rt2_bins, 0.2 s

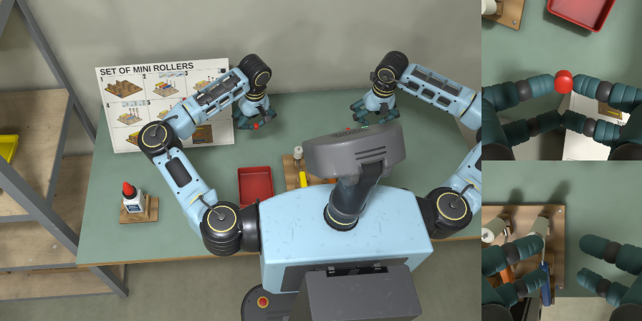R 471 -224 1018, 0 0 -100, 0 -100 0, 28, tips 19 -22 109, 19 22 109, -19 22 109, -19 -22 109. L 477 136 1030, -1 1 -100, -35 94 1, 11, tips 19 15 108, 19 -12 108, -19 -7 105, -19 7 105. Base. Camera -270 203 1992, 54 -2 -84, -7 -100 -2

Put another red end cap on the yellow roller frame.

0 128 128 128 128 128 128 191 128 128 128 128 128 128 128 128 128 128 128 128 125 90 109 127 128 104 255 128 128 128 128 128 128 128 128 128 128 128 128 128 128 128
